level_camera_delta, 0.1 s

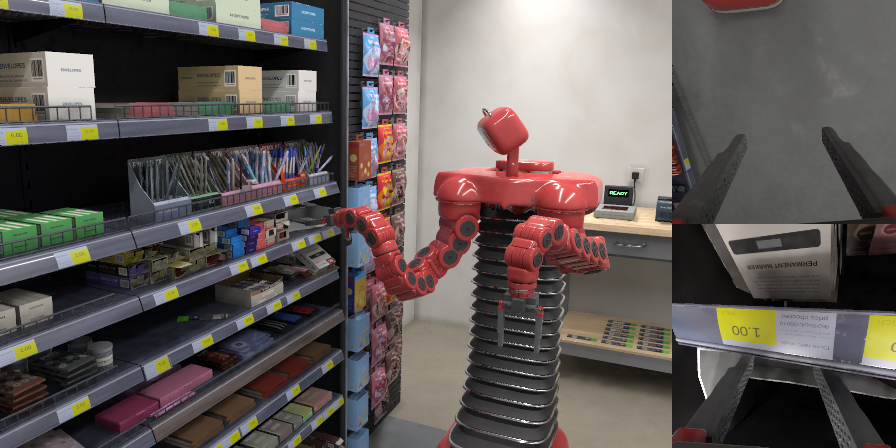R -72 443 2240, -63 23 74, -76 0 -65, 63. L 471 625 1530, 0 100 0, 88 0 -48, 80. Camera 633, 0 20 98, 100 0 0

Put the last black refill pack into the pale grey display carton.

R528496460499499499500 L500500500500500500500
